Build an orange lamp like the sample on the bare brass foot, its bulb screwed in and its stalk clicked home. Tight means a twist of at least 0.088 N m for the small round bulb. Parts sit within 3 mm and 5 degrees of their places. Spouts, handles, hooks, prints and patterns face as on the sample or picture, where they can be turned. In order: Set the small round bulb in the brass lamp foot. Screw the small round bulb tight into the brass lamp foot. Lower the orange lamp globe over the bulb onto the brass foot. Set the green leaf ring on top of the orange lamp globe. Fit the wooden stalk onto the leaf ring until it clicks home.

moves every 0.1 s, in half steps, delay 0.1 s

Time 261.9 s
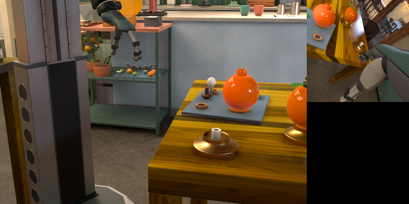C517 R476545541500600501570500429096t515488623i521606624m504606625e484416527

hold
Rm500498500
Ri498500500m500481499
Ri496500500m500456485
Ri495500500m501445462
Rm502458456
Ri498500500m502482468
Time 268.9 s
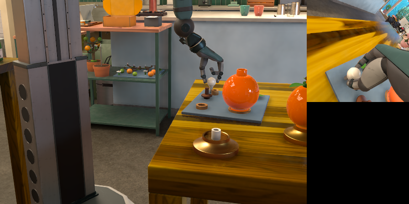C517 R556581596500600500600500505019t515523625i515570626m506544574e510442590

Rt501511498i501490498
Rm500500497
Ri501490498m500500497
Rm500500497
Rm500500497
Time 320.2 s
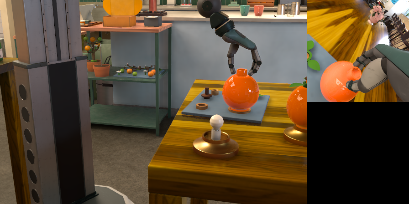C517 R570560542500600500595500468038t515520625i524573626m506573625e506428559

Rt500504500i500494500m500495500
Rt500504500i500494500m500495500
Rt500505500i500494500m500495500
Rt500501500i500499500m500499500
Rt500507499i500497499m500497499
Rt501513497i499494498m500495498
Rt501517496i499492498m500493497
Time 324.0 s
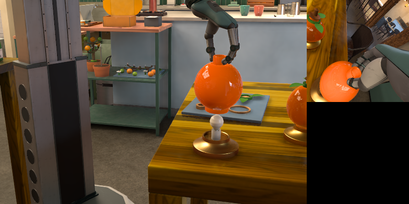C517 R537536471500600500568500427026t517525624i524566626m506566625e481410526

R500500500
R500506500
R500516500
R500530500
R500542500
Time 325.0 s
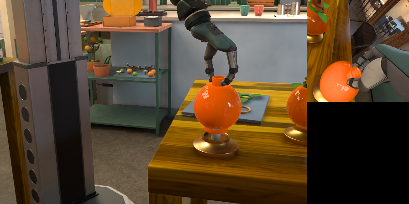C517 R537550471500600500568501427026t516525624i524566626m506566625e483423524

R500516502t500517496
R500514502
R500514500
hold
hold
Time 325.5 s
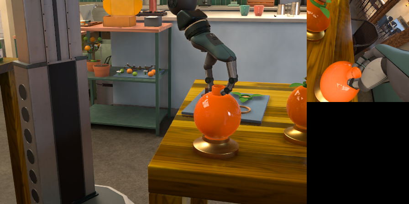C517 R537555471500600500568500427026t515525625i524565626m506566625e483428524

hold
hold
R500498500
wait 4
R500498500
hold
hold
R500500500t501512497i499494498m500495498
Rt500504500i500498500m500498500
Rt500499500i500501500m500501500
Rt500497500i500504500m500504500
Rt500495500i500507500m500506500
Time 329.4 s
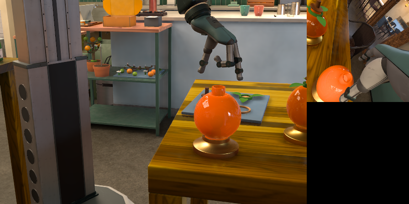C517 R537545471500600500568500427070t515490624i516605624m506545581e482418525

Rm500500494
hold
hold
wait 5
R503494509498500498500t500503501i499495501
R508492522495498493500t500511501i499483501
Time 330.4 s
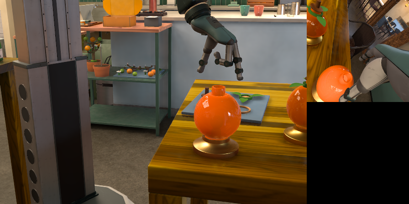C517 R537545471500600500568500427071t515488623i516605624m506544574e482418525

R518498546490496486500i500484501
R526508570485492479500t500512500i500487500
R535514586482490474500t500511500i500495500
R538518592483490472500t500504500i500494500
R538522596487488471500t500504500i500499500
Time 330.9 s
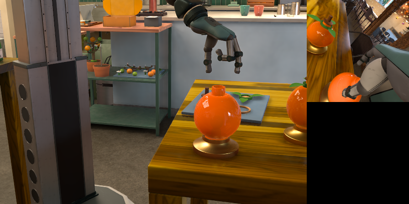C517 R543545483514599491570484431047t515503624i515586625m506544574e487417530

R539522599489488472500t500504500i500496500
R541524599492486476500t500503500i500502500
R541526597496486479500
R543528597501486484500
R543530597504486487500
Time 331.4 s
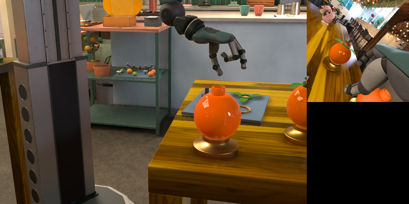C517 R554551508537592485571462441041t515508624i515585625m506544574e496427539

R543532597506484491500
R543534597507484495500
R546534596510484502500
R546534594511486506500
R544534593512486510500
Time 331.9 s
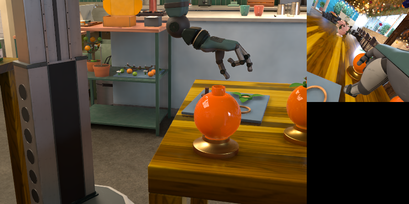C517 R565559532543590495576461449042t515508624i515585625m506544574e504437552

R544536591514486513500
R544538591515488519500
R545538589514488523500
R545540587514488525500
R544542585511490526500
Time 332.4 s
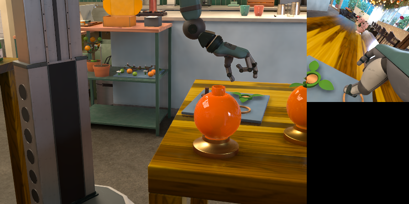C517 R576569556530595511586478455042t515508624i515586625m506544574e508442566

R540542580510490526500
R534542569508492522500
R520540544505496515500
R509534520
R501520504
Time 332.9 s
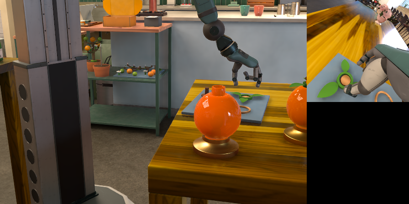C517 R584580574509597521592500460042t515508624i515586625m506544574e508453576

hold
hold
hold
R500508500
R500516500
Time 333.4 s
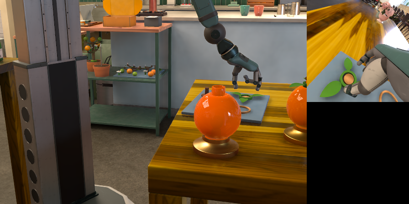C517 R584583575509597521592500461042t515508624i515586625m506544574e508456577

R498528500
R498532500
R498530500
R500522500
R500512500
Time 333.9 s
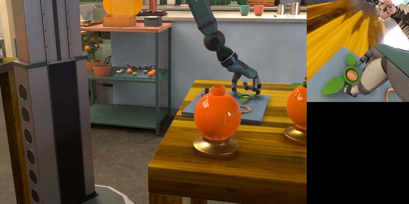C517 R584590575509597521592500461042t515508624i515586625m506544574e506464577

hold
hold
Rt500504500i500494500
hold
Rt500504500
Rt500504500i500495500
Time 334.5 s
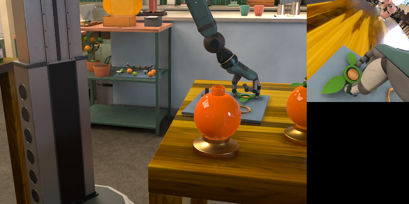C517 R584591575509597521592500461037t515511624i515581625m506544574e505466577

Ri500495500
Rt500503500i500495500
Rt500504500i500495500
Rt500504500i500495500
Rt500502500i500498500
Rt501506499i501494499m500500498
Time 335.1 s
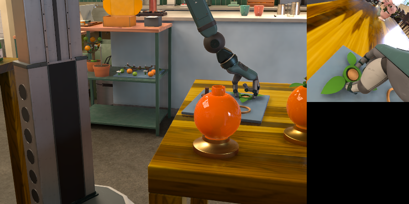C517 R584591575509597521592500461029t515515625i515575625m506544574e505466577

Rt501510498i501490498m500500497
Rm500500497
Rt501511498i501489498m500500497
Rt500511499m500500497
Rm500500497
Rm500500497
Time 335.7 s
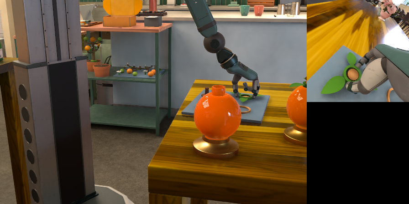C517 R584591575509597521592500461028t515516624i515574625m506544570e505466577

hold
R500498500t501511499m500500497
R500488500
R500472500m500500497
R500448500
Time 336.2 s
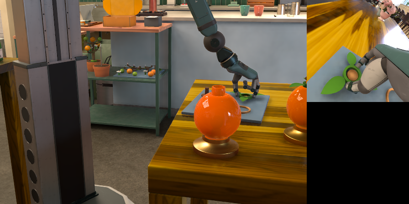C517 R584589575509597521592500461028t515516624i515574625m506544565e505465577

R499428496
R490416476500504500500m500501499
R478414453500508500500
R468424431500514502500
R460438418500516502500
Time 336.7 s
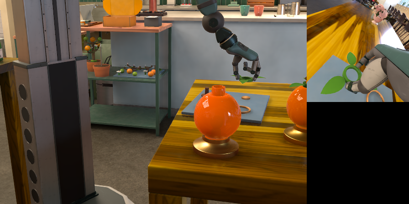C517 R582570568510597520590499457028t515516624i515574625m506545563e509444574

R456452409500518502500
R456460405500520502500
R455464402500520500500
R455464400500520500500
R453466400500520502500
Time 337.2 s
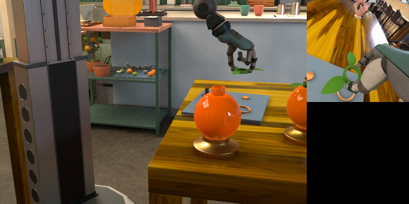C517 R571559545513597519582500443028t515516624i515574625m506545563e506428561

R453468398500520502500
R453470400500520500500
R453472398500522500500
R453474398500520500500
R451476398500520500500
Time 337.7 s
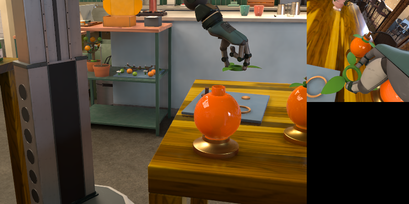C517 R559551520516597516570500428028t515516624i515574625m506545563e499419547

R451478398500520500500
R451480398500520500500
R451482398500520500500
R452482396500520500500
R450486395500520500500
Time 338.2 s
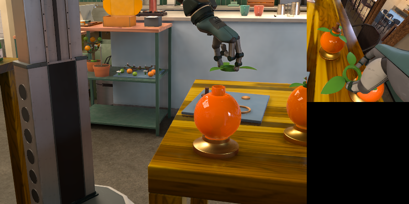C517 R547546494519597513556500417028t515516624i515574625m506545563e490416535

R451490398500520500500
R454498408500516500500
R463504424500514500500
R476514453
R488522477
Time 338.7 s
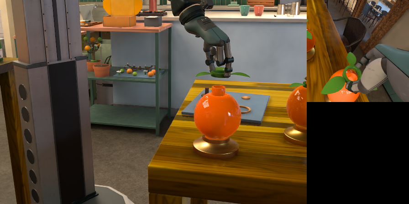C517 R537545471521597510542501409028t515516624i515574625m506545563e481418524

R495518493
R498506498500500500500
R498500500
hold
hold
R500504500
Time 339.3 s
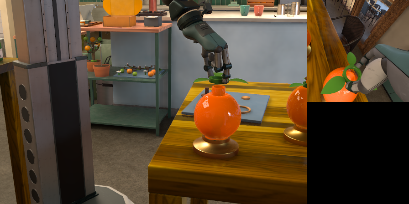C517 R536547470520597510542500409028t515516624i515574625m506545563e481421523

R498508500
R498510500
R500510500
R500512500
R500512500
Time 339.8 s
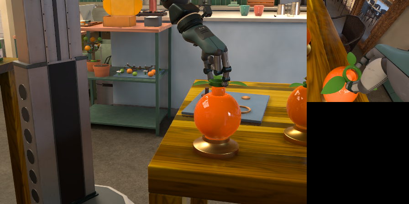C517 R536549470520597510542500409028t515516624i515574625m506545563e481422523

R500512500
R500512500
R500512500
R500512500
R498512500
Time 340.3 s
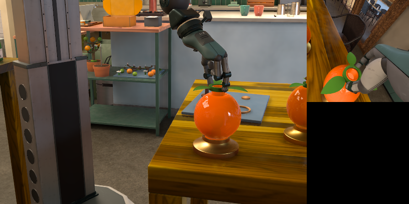C517 R536553470520597510542501409028t515516624i515574625m506545563e481425523

R498512500
R500510500
R500510500
R500508500
hold
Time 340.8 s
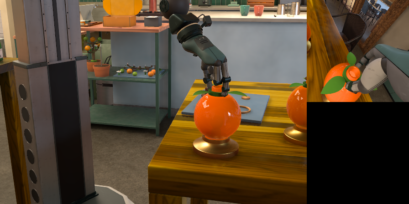C517 R536556470520597510542501409028t515516624i515574625m506545563e482428522

hold
Rt502509499i501492499
Rt500503500i500497500
Rt500499500i500501500
Rt499497500i500503500
Rt499495500i500505500
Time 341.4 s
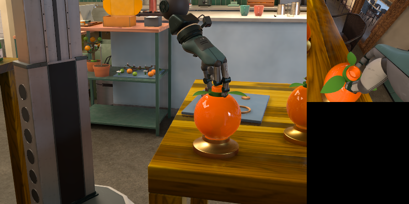C517 R536556470520597510542500409030t516515625i515575625m506545563e482428522

Rt499492500i500509500m500499505
Rt500495500m500498507
Rt500498500i500504500m500498508
Ri500501500m500500506
Rt500501500m500501504
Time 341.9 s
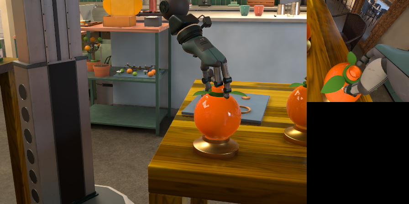C517 R536556471520597510542501409040t515508625i515584625m506543569e482429522

Rm500501503
hold
hold
R500484500
R499468504498500500500t500505500i500494500
